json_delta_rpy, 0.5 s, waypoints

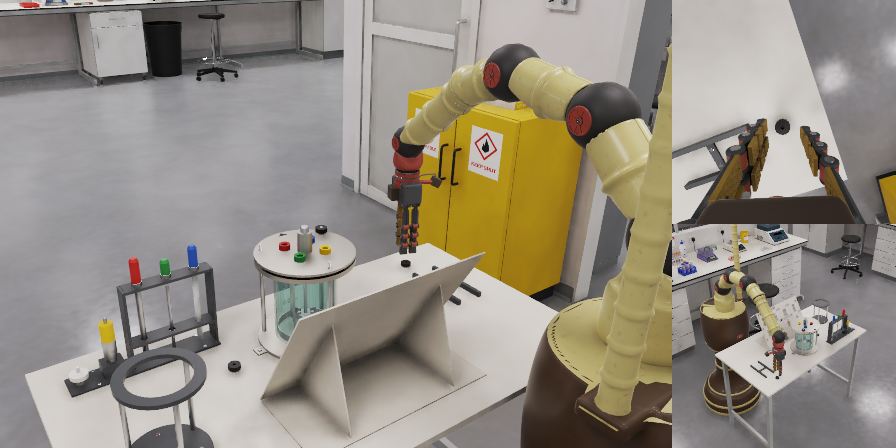R 761 -109 74, -2 1 -100, 94 -33 -2, 44. Base. Camera -375 920 810, 74 -53 -41, -58 -82 1

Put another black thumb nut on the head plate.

{"arm": {"position": {"x": -4.3, "y": -4.9, "z": -49.0}, "rotation": {"roll": -0.4, "pitch": -0.3, "yaw": 0.0}}}
